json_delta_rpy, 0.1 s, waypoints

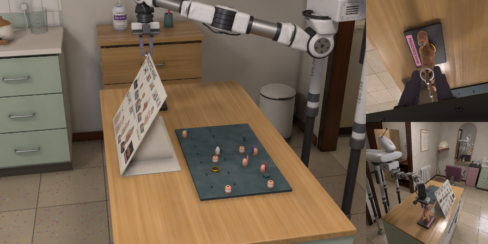R 803 -357 212, 4 20 -98, -99 17 0, 24. Base. Camera 1308 1527 825, -30 -85 -43, -94 33 0

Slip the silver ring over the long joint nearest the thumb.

{"arm": {"position": {"x": 0.3, "y": -0.1, "z": -7.7}, "rotation": {"roll": 2.4, "pitch": -0.4, "yaw": 0.0}, "grip": 0.00}}
